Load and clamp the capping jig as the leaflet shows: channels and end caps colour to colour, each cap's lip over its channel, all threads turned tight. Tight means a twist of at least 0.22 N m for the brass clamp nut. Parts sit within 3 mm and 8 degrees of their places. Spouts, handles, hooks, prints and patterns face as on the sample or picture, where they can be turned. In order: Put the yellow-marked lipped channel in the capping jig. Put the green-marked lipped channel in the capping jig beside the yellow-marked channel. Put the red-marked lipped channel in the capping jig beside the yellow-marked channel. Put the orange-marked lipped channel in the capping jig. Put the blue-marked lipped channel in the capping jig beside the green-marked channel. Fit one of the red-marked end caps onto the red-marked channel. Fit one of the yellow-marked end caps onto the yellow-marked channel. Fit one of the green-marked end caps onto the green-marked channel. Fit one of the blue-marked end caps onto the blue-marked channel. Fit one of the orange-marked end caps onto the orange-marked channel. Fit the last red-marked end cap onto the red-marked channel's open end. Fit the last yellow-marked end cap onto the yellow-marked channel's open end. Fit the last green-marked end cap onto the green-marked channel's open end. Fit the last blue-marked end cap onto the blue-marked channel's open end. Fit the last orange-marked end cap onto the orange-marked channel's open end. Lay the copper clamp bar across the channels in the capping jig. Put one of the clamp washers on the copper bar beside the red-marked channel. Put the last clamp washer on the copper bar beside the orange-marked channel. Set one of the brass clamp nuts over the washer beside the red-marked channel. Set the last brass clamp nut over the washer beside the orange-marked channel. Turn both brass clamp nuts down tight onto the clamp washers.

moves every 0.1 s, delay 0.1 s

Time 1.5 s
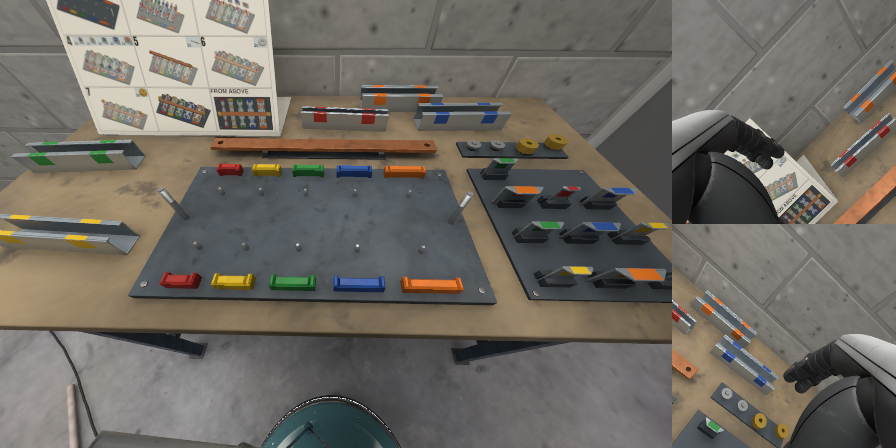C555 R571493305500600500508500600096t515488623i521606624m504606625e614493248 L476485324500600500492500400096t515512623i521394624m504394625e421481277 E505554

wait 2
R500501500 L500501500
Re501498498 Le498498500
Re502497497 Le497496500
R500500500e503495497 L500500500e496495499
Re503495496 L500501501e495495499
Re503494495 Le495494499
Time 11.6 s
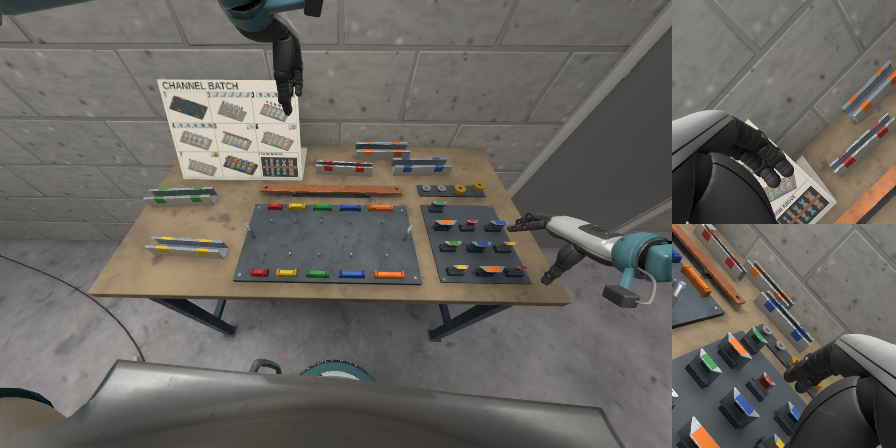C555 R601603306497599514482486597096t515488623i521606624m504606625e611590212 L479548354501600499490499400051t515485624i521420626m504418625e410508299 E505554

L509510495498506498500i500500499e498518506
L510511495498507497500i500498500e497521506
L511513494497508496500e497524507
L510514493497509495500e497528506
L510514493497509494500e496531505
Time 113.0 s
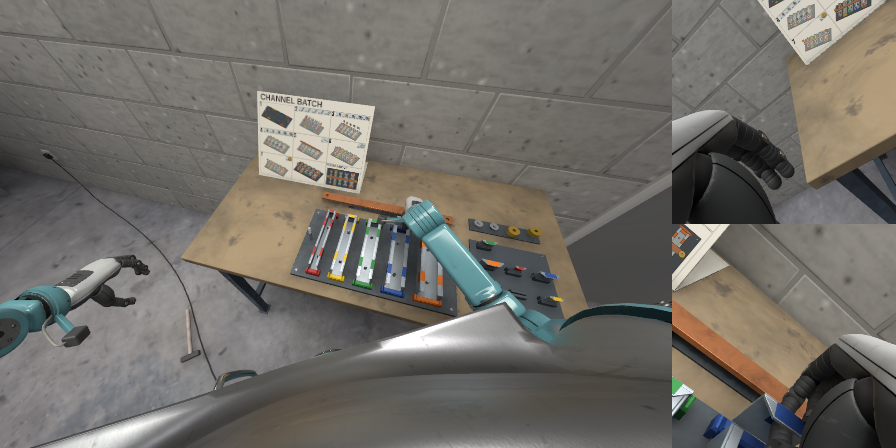C556 R553644352503599513536487592000t517538606i519552608m506545567e581607260 L384625293500599514500514401050t515486625i521421626m504421625e386582191 E485555

R500513499500501500500
R500513499
R500512499501500500500
R500510500502500499500e502500498
R500507500
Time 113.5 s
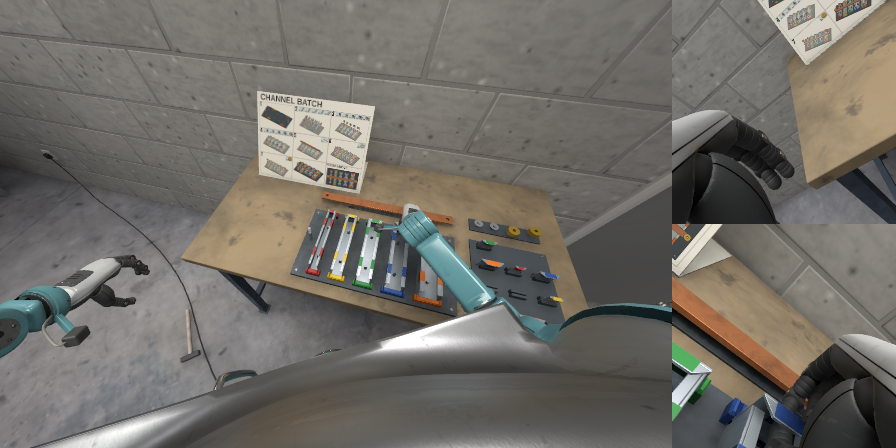C556 R553651351503599514537486592000t517538606i519552608m506545567e580607258 L384625293500599514500514401050t515486625i521421626m504421625e386582191 E485555

hold
hold
hold
Rt500501500i500499499
R500499498t500499500i500499500
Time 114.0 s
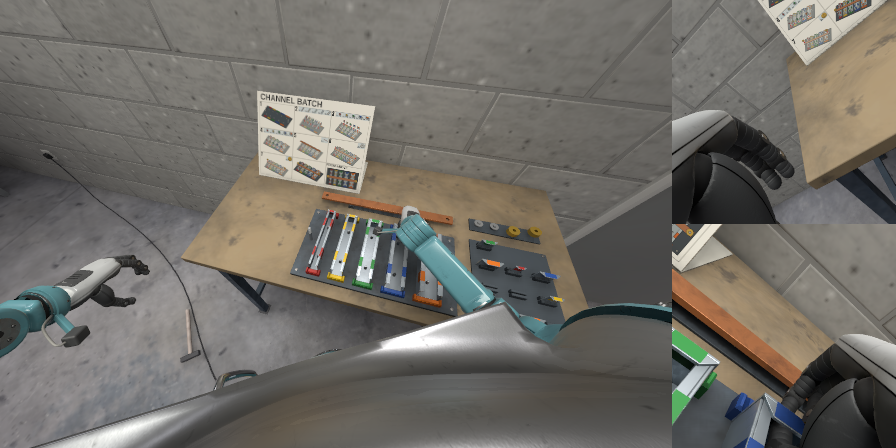C556 R553652351504599515537484592000t517538606i519552608m506545567e580607258 L384625293500599514500514401050t515486625i521421626m504421625e386582191 E485555

R499499497i500501500
R499499496t500498500i500502500
R499498495t500497500i500502499
R499497496t500497500i500502499
R499494497t500493500i499508498m500500502
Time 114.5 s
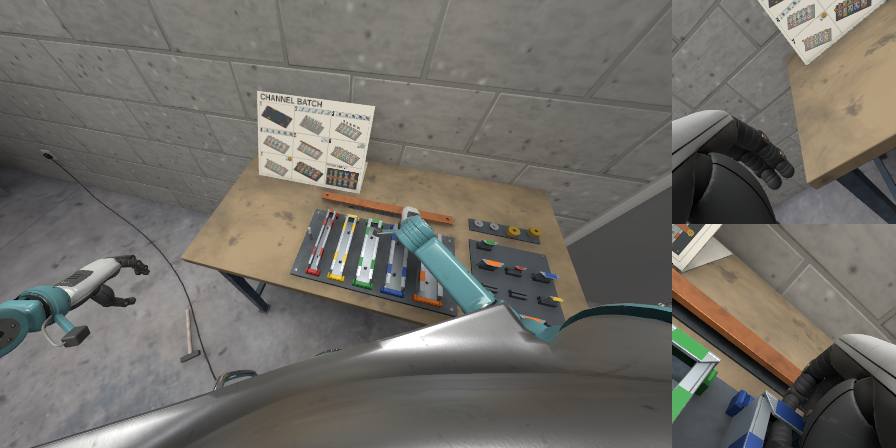C556 R553652350504599515537484592000t517536606i519556609m506545567e581607257 L384625293500599514500514401050t515486625i521421626m504421625e386582191 E485555

R499491498t500494501i499508498m500498504
R500493499t500496501i499507498m500499505
R500497500t500500501i499502500m500500505
Ri500499500
Ri500498501m500500502
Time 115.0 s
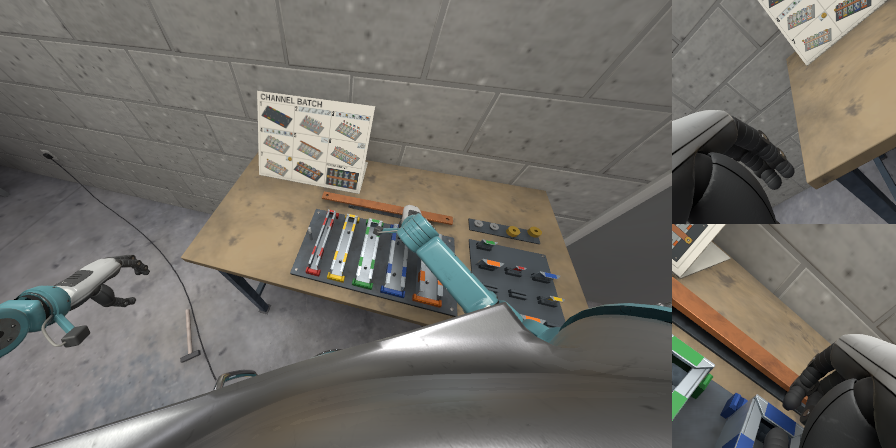C556 R553649349504599515537484592010t517530607i518565607m506543572e581607257 L384625293500599514500514401050t515486625i521421626m504421625e386582191 E485555

R500500500
R500497500t500495500i500504500m500500501
R500493500
R500484500
R501475500
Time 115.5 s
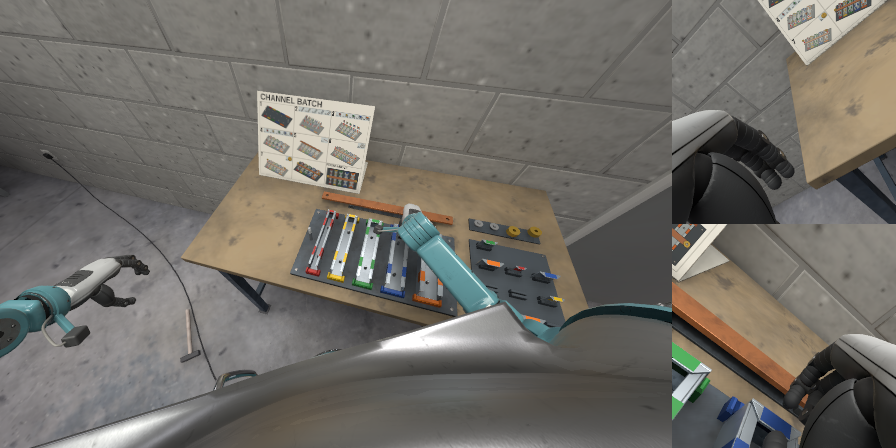C556 R553647349504599515537484592014t517527607i518567608m506544574e581607257 L384625293500599514500514401050t515486625i521421626m504421625e386582191 E485555

R507467498499500501500
R518464493498501501500
R533465488496502501500e527488498
R547469483493502502500e536484493
R555472480492502503500e538481488
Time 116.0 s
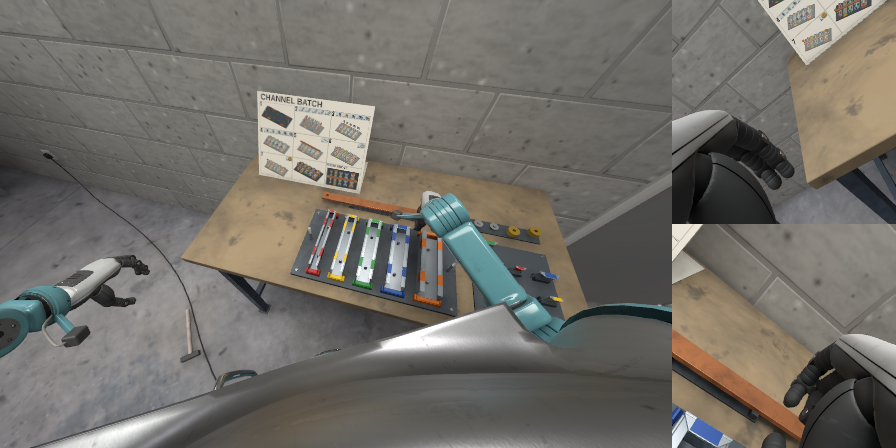C556 R562630346503599512539488591016t517526607i518568607m506544574e588605258 L384625293500599514500514401050t515486625i521421626m504421625e387582191 E485555

R557474478492502503500e537480484
R557476475493503502500
R556479471494502501500
R553483465495501501500
R550488458
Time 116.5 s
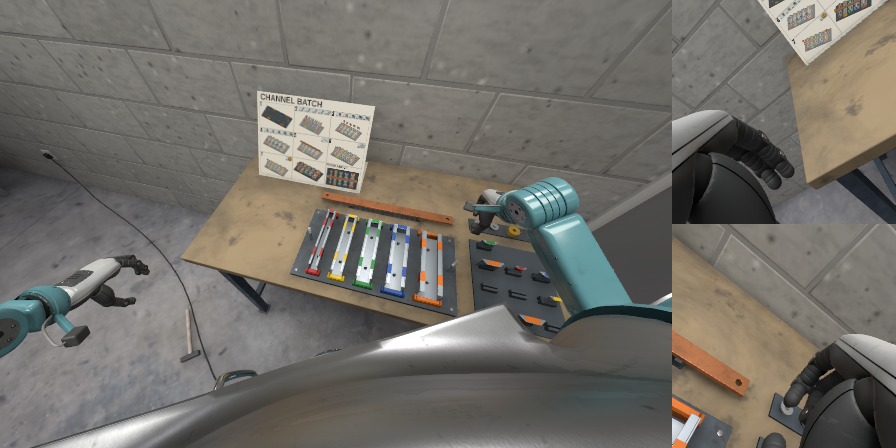C556 R592617332499600499542501591016t517526607i518568607m506544574e606594247 L384625293500599514500514401050t515486625i521421626m504421625e386582191 E485555

R545494452499500500500
R540500447501499498500
R534506443503497498500
R529511440505496497500
R526515439506496497500
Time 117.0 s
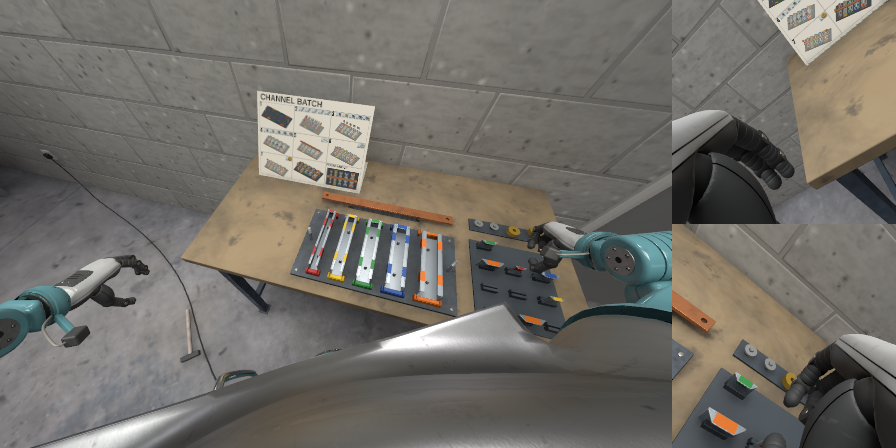C556 R613617305499600501539499592016t517526607i518568607m506544574e604586216 L384625293500599514500514401050t515486625i521421626m504421625e386582191 E485555

R524518439506496497500
R520525449505497497500
R514536466
R507543484502499499500
R502543495
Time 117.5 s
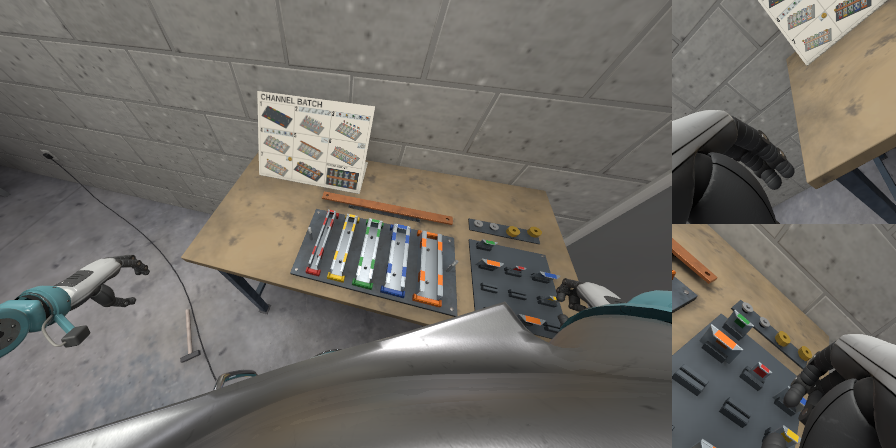C556 R623630281504600509534490593016t517526607i518568607m506544574e586574189 L384625293500599514500514401050t515486625i521421626m504421625e386582191 E485555

R500537499
R500530500
R500520500
R500509500
hold
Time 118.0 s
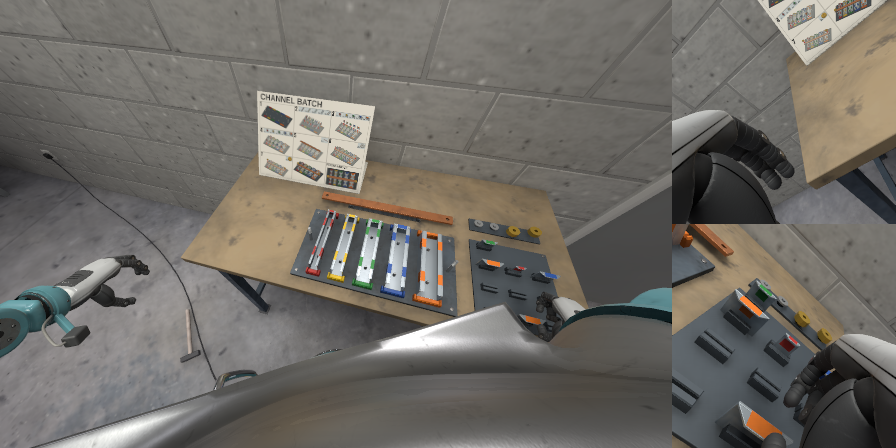C556 R623646280504599510534489594016t517526607i518568607m506544574e584579191 L384625293500599514500514401050t515486625i521421626m504421625e386582191 E485555

hold
R500510501t500503499i500497500
R500520502500501500500t500505499i500495500
R500521502
R500515501t500503500i500495500
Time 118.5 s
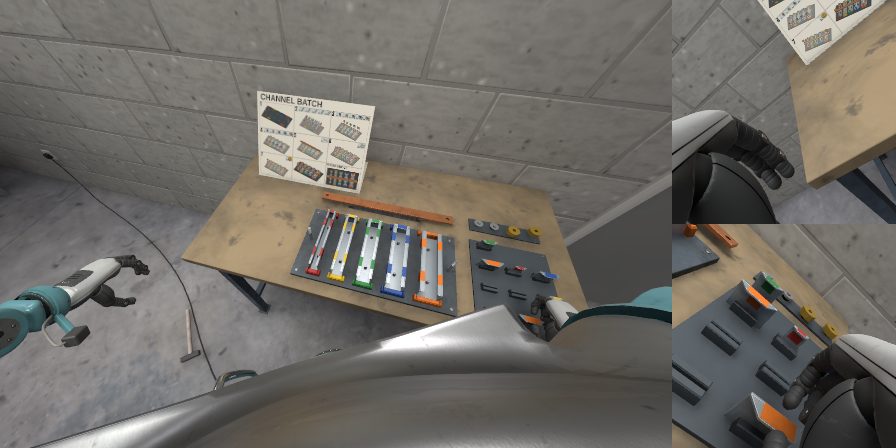C556 R623651281504599510534489593011t517529606i518565608m506544574e584581192 L384625293500599514500514401050t515486625i521421626m504421625e386582191 E485555

R501508501i500495500
R501503502t500502500
R501502502t500502500i500495500
R501502502t500503500i500495500
R501501502t500503500i500495500
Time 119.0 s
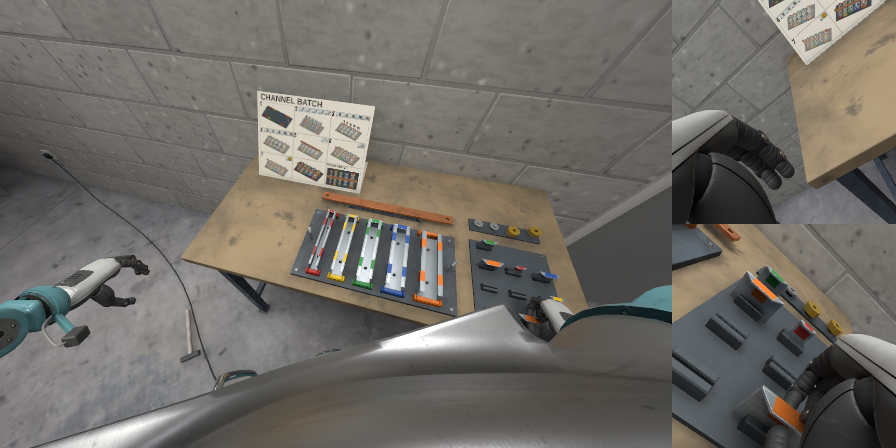C556 R624654282504599510534489593004t517532606i518559608m506543572e584583194 L384625293500599514500514401050t515486625i521421626m504421625e387582191 E485555

R501501502t501504500i501495500
Ri501495500
Rt500503500
Rt500503500i500500499
Rt500503500
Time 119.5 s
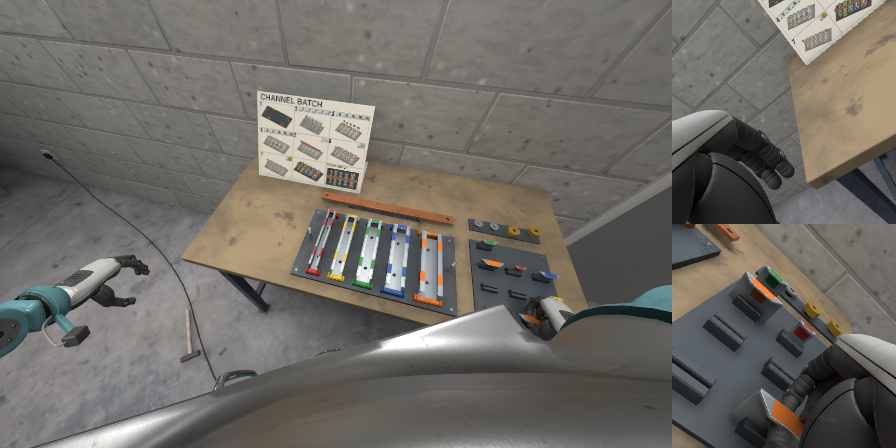C556 R624654282504599510534489593000t518537606i519553609m506543573e584584195 L384625293500599514500514401050t515486625i521421626m504421625e386582191 E485555

Rt500504500
Rt500501500
Rt500501499i500498499m500500501
Rt500501498i500497499m500500498
Rt500502498m500500497
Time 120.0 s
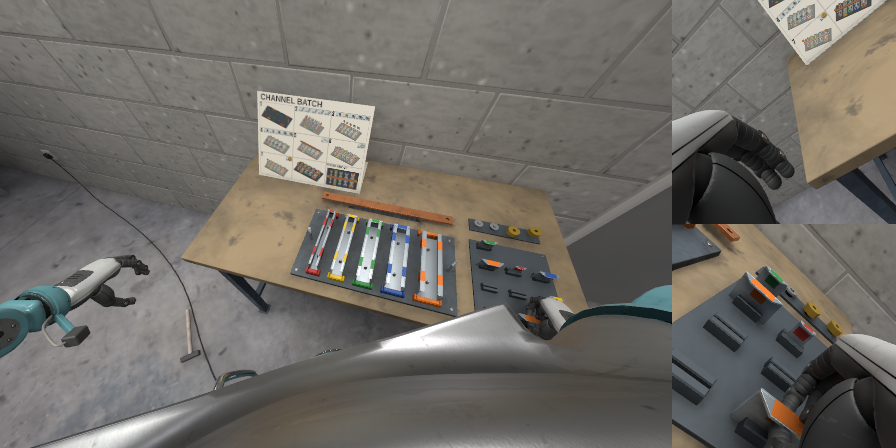C556 R624654282504599510534489593000t518538607i519554607m506544573e584584195 L384625293500599514500514401050t515486625i521421626m504421625e386582191 E485555

R500494500m500500497
R500480500m500500497
R498467504498500501500m500500497
R493459512496499503500m500500497
R487457524493498505500
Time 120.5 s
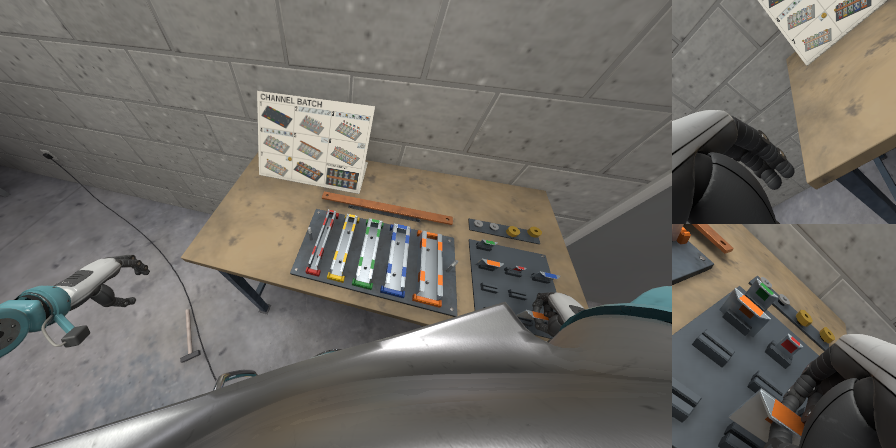C556 R623645283503600508534491594000t517539606i519553607m507544568e584582194 L384625293500599514500514401050t515486625i521421626m504421625e386582191 E485555

R481458535489498508500
R474464545489498508500
R468474551493498505500
R463485552
R460494552502500500500
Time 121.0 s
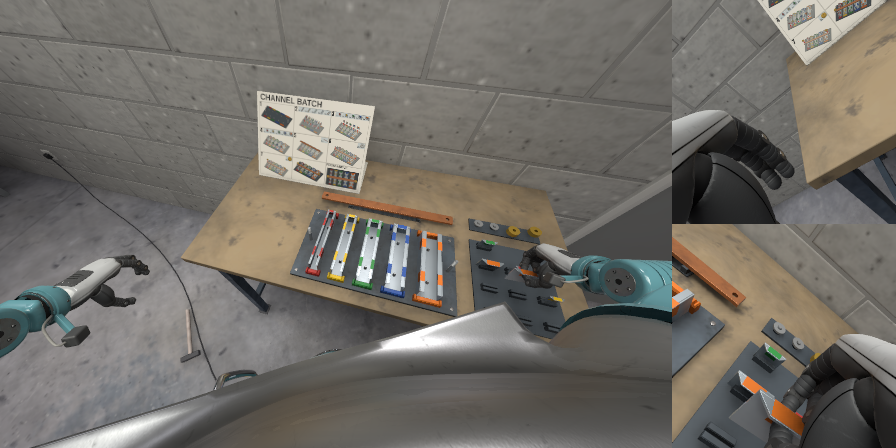C556 R610627304493600494531508595000t517539606i519553607m507544567e600585209 L384625293500599514500514401050t515485625i521421626m504421625e386582191 E485555

R459502552505501498500
R458507551508501496500
R457510550509501495500
R457511550510500495500
R460514547510500495500
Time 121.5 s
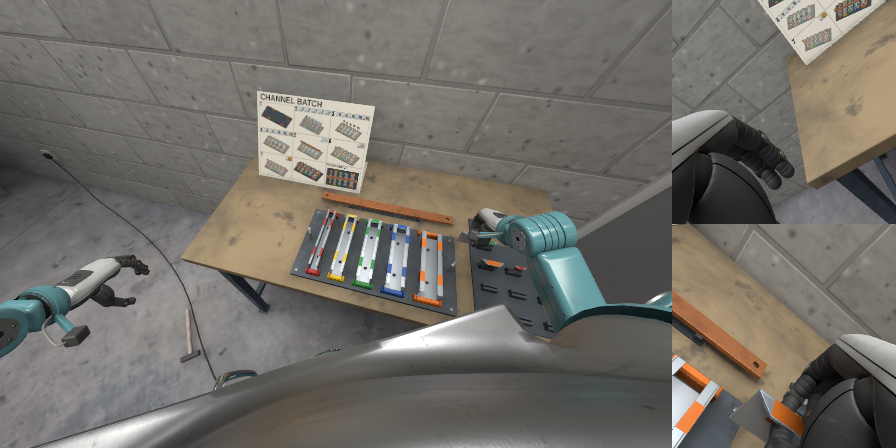C556 R588630331498600505533496594000t517539606i519553607m507544567e598598234 L384625293500599514500514401050t515486625i521421626m504421625e386582191 E485555

R465519540509501496500
R475522528506501497500
R488522513
R497518502
R501511499
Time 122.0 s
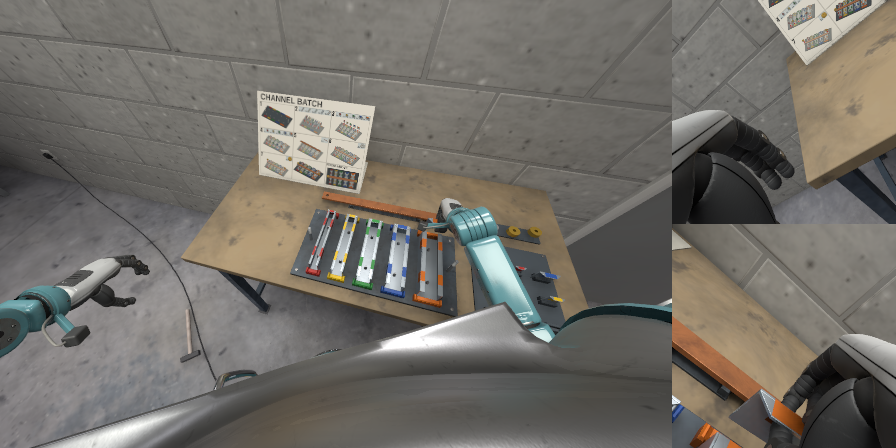C556 R576639346504599515533485593000t517539606i519553607m507544567e585607246 L384625293500599514500514401050t515485625i521421626m504421625e386582191 E485555

R501504499
hold
hold
hold
R500507499501502501500
R500513498501504501500
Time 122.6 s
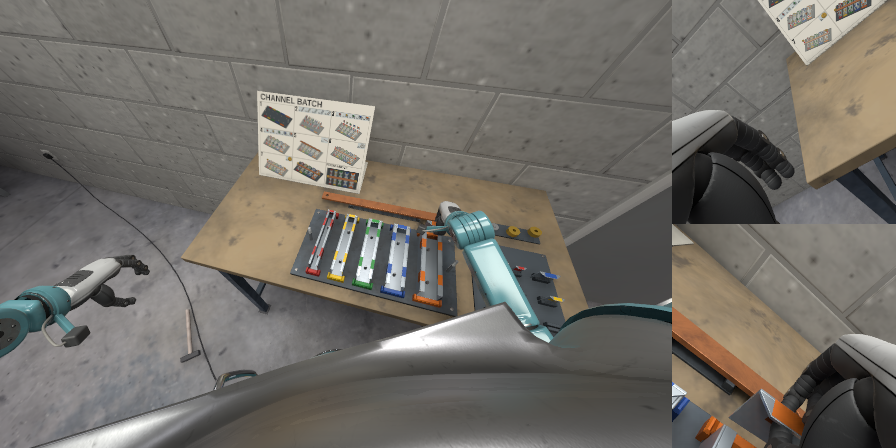C556 R576641346504599515533485593000t517539606i519553607m507544567e584607246 L384625293500599514500514401050t515486625i521421626m504421625e386582191 E485555

R500515497
R499513498
R500513498
R500513499
R500513500501500500500
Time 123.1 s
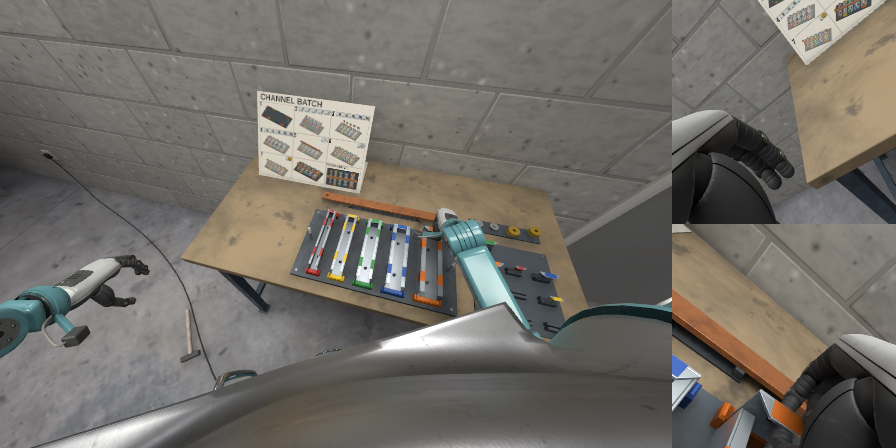C556 R576648345504599516536484592000t517539606i519553608m507544567e581608243 L384625293500599514500514401050t515486625i521421626m504421625e386582191 E485555

R499511500i501497499
R500506500
R500502500501500500500
hold
hold
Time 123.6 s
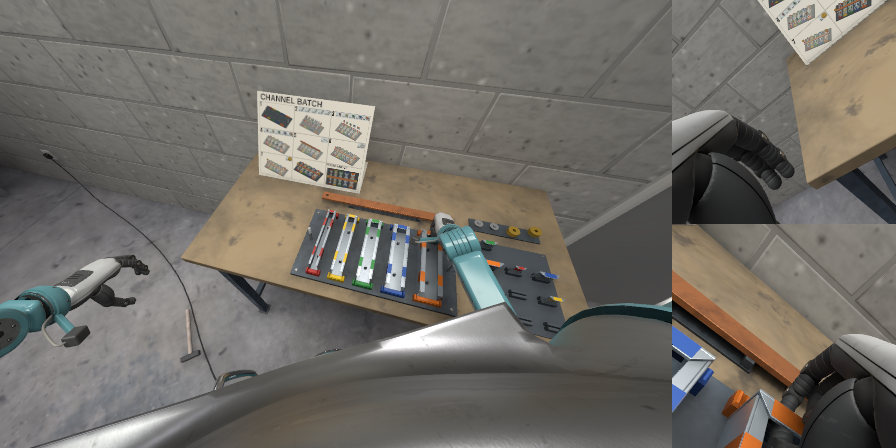C556 R576652345504598517536483592000t517539606i520553608m507544567e579608243 L384625293500599514500514401050t515486625i521421626m504421625e386582191 E485555

R500499499t501502500i500498499
R500499498t500501500i500499500
R499499496t500499500i500501500
R499499495t500498500
R498499495t500497500i500501499
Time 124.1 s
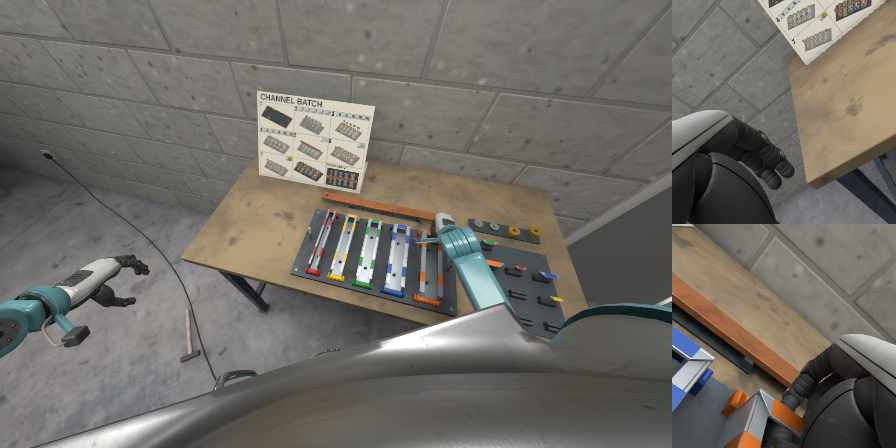C556 R576652345504598518536482591000t518539606i519554609m507544567e579608242 L384625293500599514500514401050t515485625i521421626m504421625e386582191 E485555

R498498495t500497500i500501499
R499494496t500494500i500505498m500500501
R499491498t500491499i499507497m500500504
R500492499t500492500m500500506
Rt500496500i499504498
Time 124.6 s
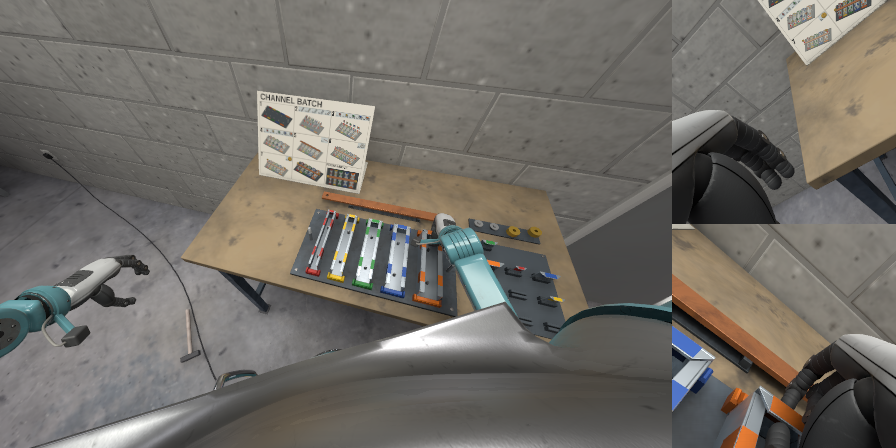C556 R575650343504598517536483591006t517532606i519562608m507544568e580608240 L384625293500599514500514401050t515486625i521421626m504421625e386582191 E485555

Rt500501501i499501500m500500504
R500500500i499499501
Ri500498501
R500497500t500499500i500500501
R500493500t500499500
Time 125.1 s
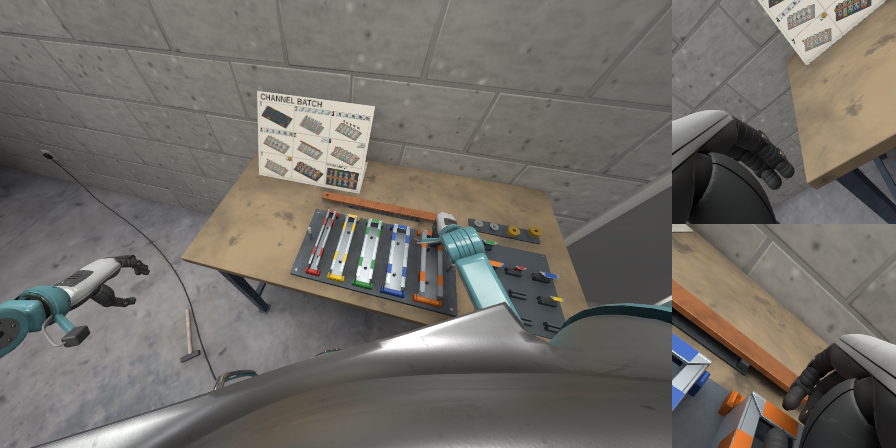C556 R575649343504598517536482591010t517530607i518565608m507543574e580608240 L384625293500599514500514401050t515486625i521421626m504421625e386582191 E485555

R501485500i500501500
R502475499499500500500
R514471496496498502500
R532474491492496504500
R549481484490494506500
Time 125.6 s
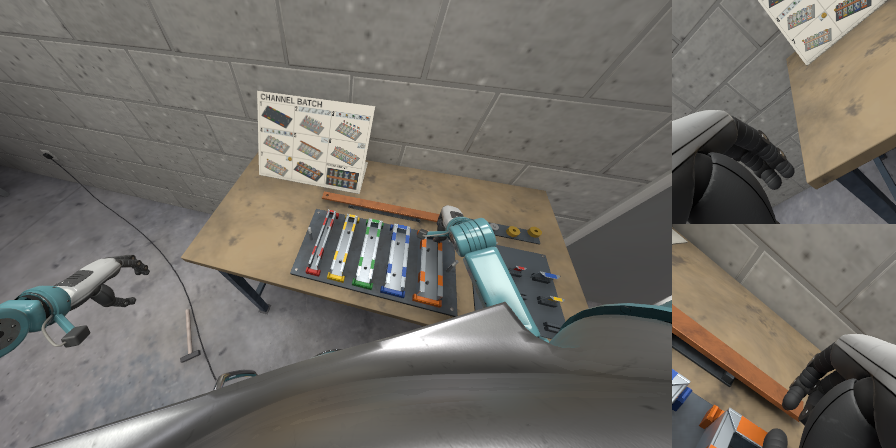C556 R577640342503599515536485592011t517529607i518565608m507543574e584607242 L384625293500599514500514401050t515485625i521421626m504421625e387582191 E485555

R557488480489493506500
R560494476491495504500
R559500473
R558506470500500499500
R557511468504502496500
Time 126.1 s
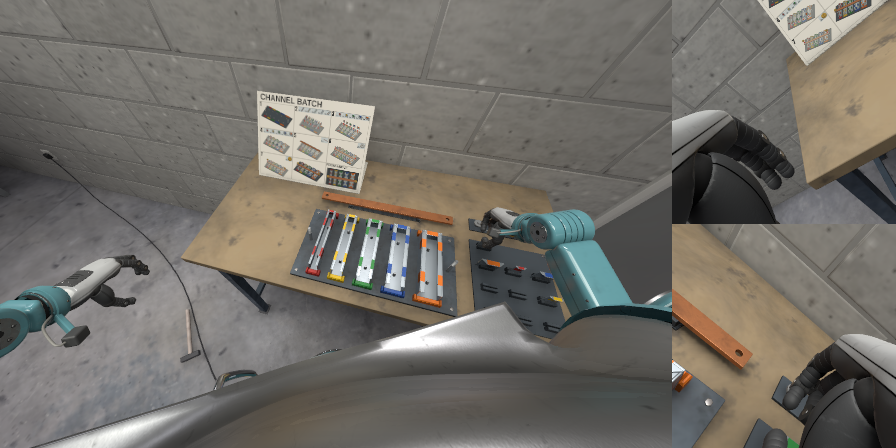C556 R605634331494600500528501596011t517529607i518565608m507544574e605593235 L384625293500599514500514401050t515486625i521421626m504421625e386582191 E485555

R553515468506503494500
R547517471506504494500
R534519478505503495500
R518521488
R506517496
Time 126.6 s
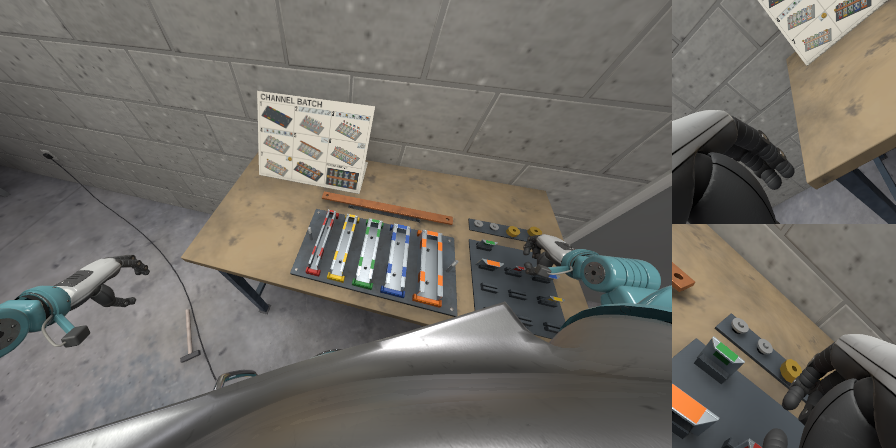C556 R631642317503600509532491594011t517529607i518565608m507544574e605588220 L384625293500599514500514401050t515486625i521421626m504421625e386582191 E485555

R501509500
hold
hold
hold
hold
R499510500t500503500i500497500
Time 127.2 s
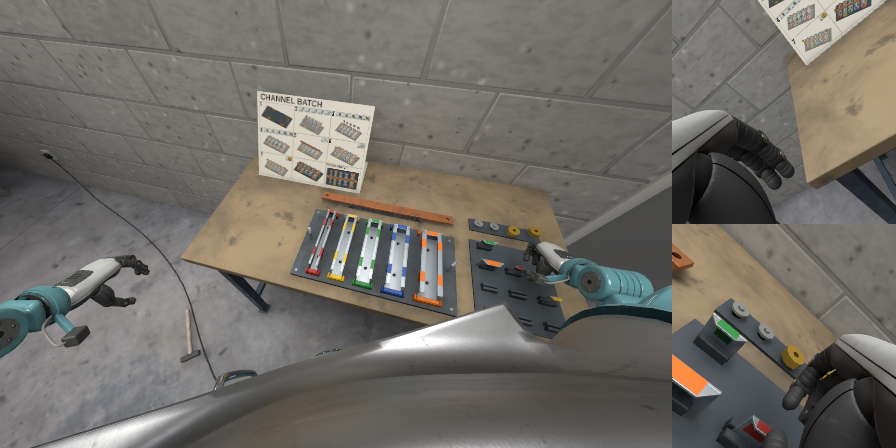C556 R633646315503599510532490594011t517529607i518565608m507544574e604589220 L384625293500599514500514401050t515485625i521421626m504421625e386582191 E485555

R499519500500501500500t500505500i500495500
R499520500
R500515500i501495500
R500508500i501495500
R501503501t500501500i501495500
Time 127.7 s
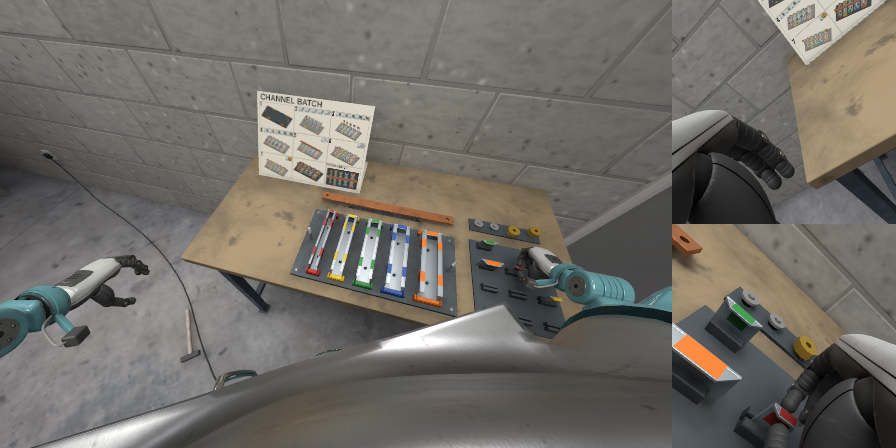C556 R632653315503599509533490594004t518533607i518561608m507543574e602591221 L384625293500599514500514401050t515486625i521421626m504421625e386582191 E485555

R500501501t500502500i500495500
R500501501t500503500i500495500
R500501501t500503500i500495500
R500501501t500503500i500500499
Rt500503499i500501499
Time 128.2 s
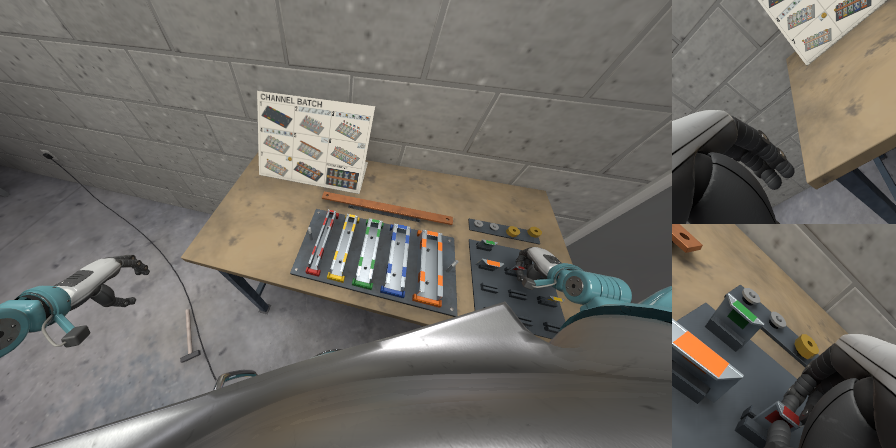C556 R633654316504599510533490594000t518536607i519554608m507543573e602591222 L384625293500599514500514401050t515486625i521421626m504421625e386582191 E485555

Rt500504500
Rt500504499
Rt500501499i500499500
Rt501501498i501497499m500500498
Rm500500497
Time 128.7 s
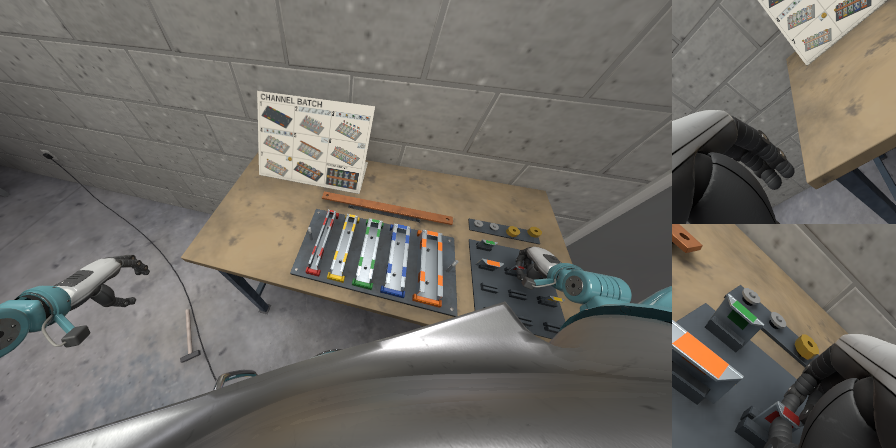C556 R633654316504599510533490594000t517539607i519555608m507544573e602591222 L384625293500599514500514401050t515486625i521421626m504421625e386582191 E485555

Rt500502499m500500497
R500493501m500500497
R500480500m500500497
R493469502500495500500m500500497
R480466504500487501500m500500497
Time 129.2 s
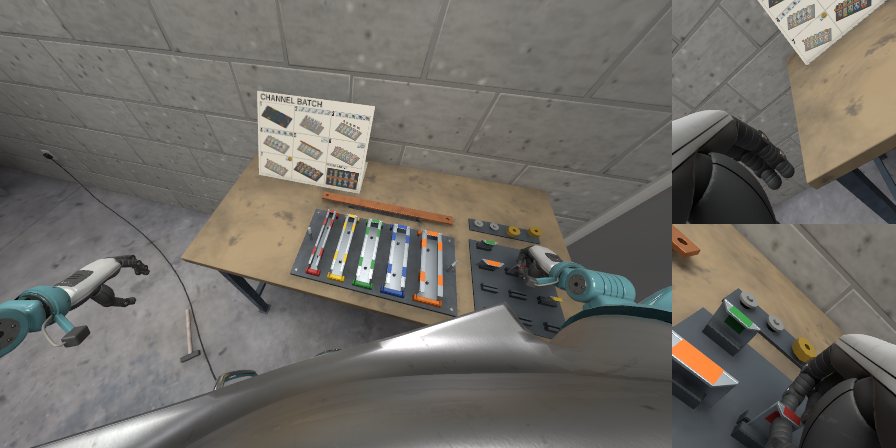C556 R633651316503599510533490594000t517539606i520553607m507544569e603590221 L384625293500599514500514401050t515486625i521421626m504421625e386582191 E485555

R463472507498477501500
R448481509497468501500
R439488511497462501500
R436490512496460501500
R435490511496459500500
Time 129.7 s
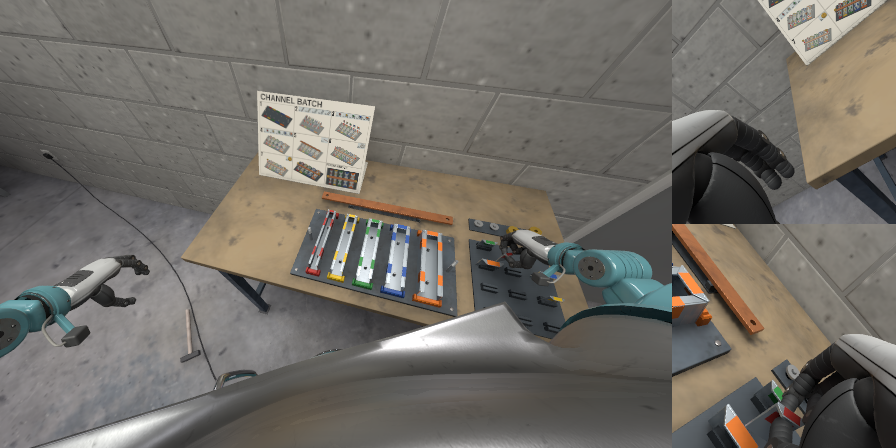C556 R612638320499600507490493599000t517539606i520553607m507544566e615578222 L384625293500599514500514401050t515485625i521421626m504421625e386582191 E485555

R434490511497459500500
R433491510498460500500
R433492508498460500500
R436493506498461500500e503493559
R441494504499463500500e494503554
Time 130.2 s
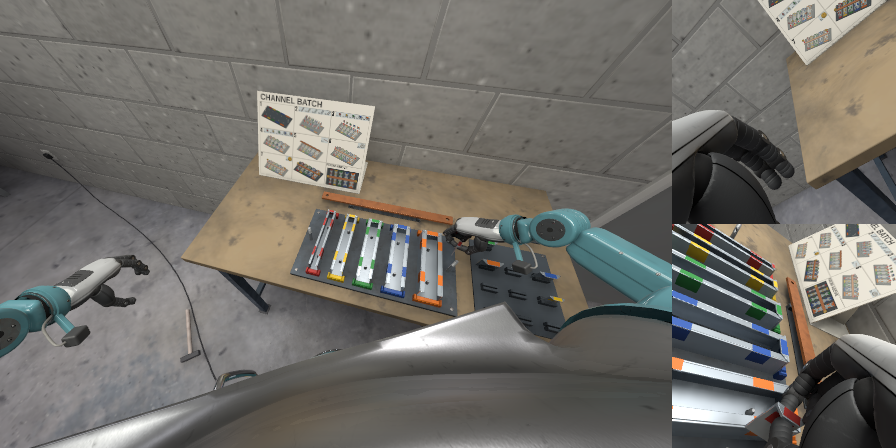C556 R577633324498600500426499568000t517539606i520553607m507544566e626568247 L384625293500599514500514401050t515486625i521421626m504421625e386582191 E485555

R442495502500464501500e482521545
R439495500501463502500e470534542
R434495499501461502500e460538544
R433497497500461502500
R433498495500461503500
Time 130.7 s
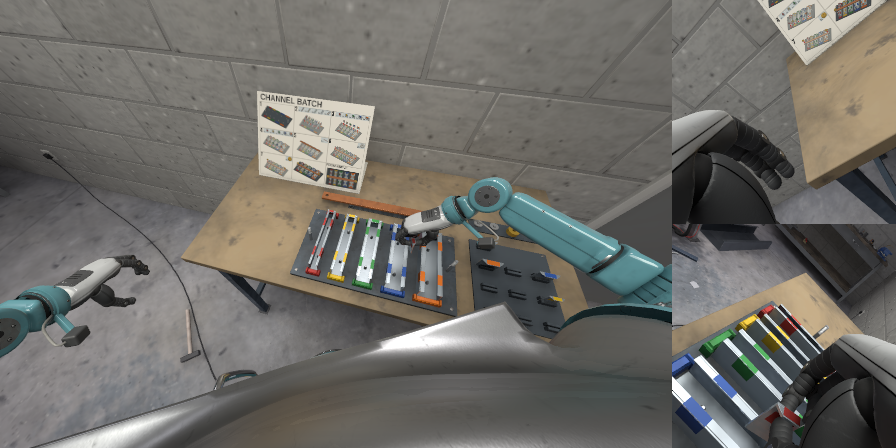C556 R546631325498600498400498507000t517539606i520553607m507544566e615579271 L384625293500599514500514401050t515486625i521421626m504421625e386582191 E485555

R434498493500461504500t501503499i500498499
R435499492500462504500
R435500491499462504500
R434500491498462504500
R434500491498463504500
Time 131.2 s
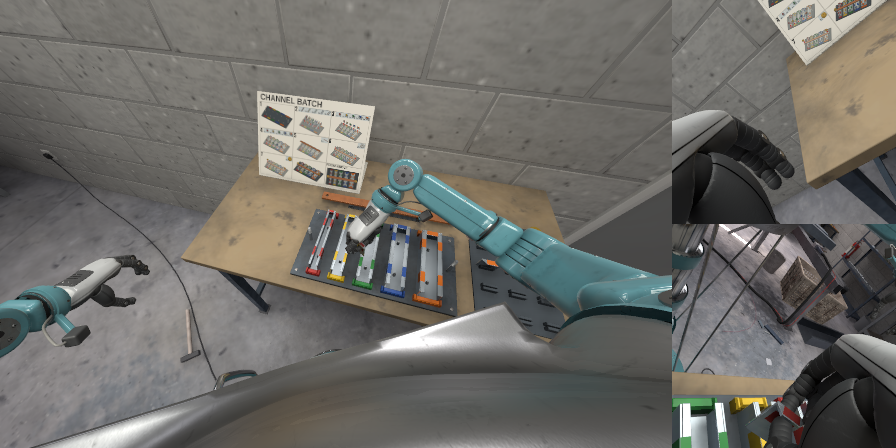C556 R511631320494600495420493441000t518539606i519553607m507544566e583590294 L384625293500599514500514401050t515485625i521421626m504421625e386582191 E485555

R438503491498465503500
R449513492498471502500e430481518
R464521495498479501500e446481512
R483523499499490501500e469490504
R495520500
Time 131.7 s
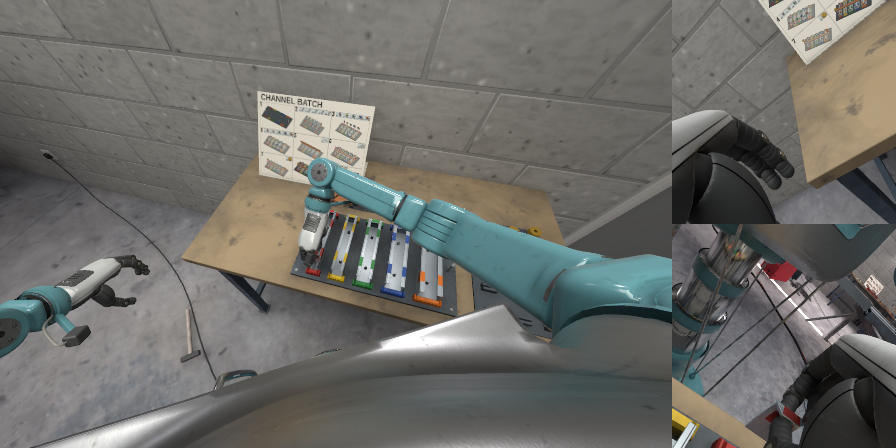C556 R483636316495599487465486407000t518539606i519553607m507544566e546583306 L384625293500599514500514401050t515485625i521421626m504421625e387582191 E485555

R500512500
R501506500
hold
hold
R500500500
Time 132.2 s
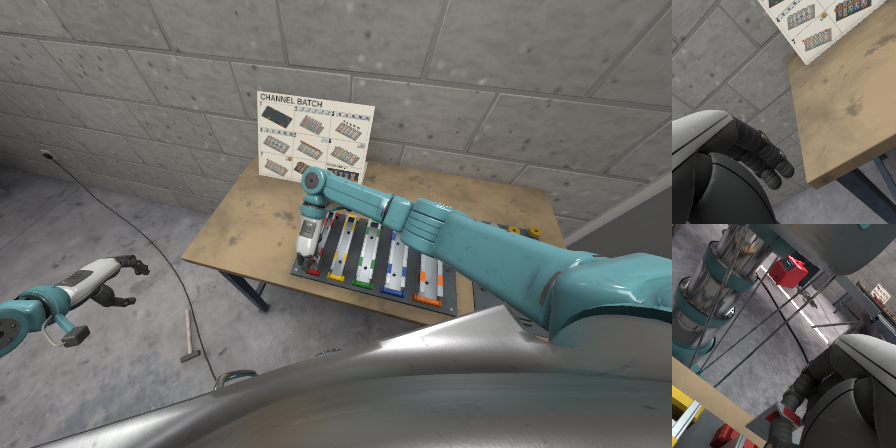C556 R482641316495599487467486407000t518539606i519553607m507544566e543583305 L384625293500599514500514401050t515486625i521421626m504421625e386582191 E485555

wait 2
R500504500501500499500
R500510500501501498500
R500513501501502498500
R500513502
R501513502
